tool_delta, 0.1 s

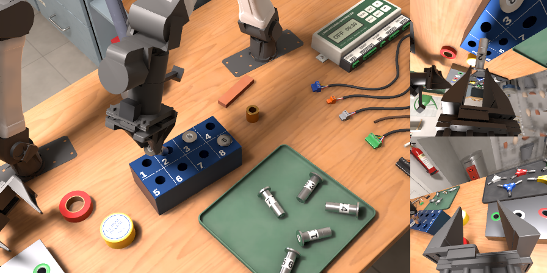R -365 780 426, 80 20 -56, -59 18 -78, 75. L -154 772 583, -24 88 -42, 86 0 -51, 30. Camera 907, -6 79 61, 100 7 0

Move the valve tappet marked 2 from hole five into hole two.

R500500500 L476500478500498500490
